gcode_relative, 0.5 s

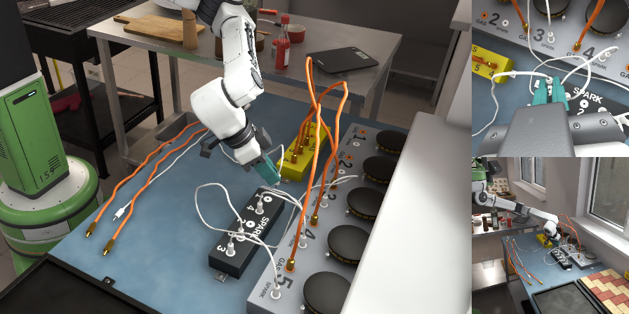R 886 -58 118, 48 28 -83, 52 -85 2, 11. Base. Camera 1153 -726 721, -37 70 -61, 88 48 1

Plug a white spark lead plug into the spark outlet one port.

G91 G1 X-5.6 Y1.9 Z-34.4 A2.3 B-2.1 C-1.4 S0.0
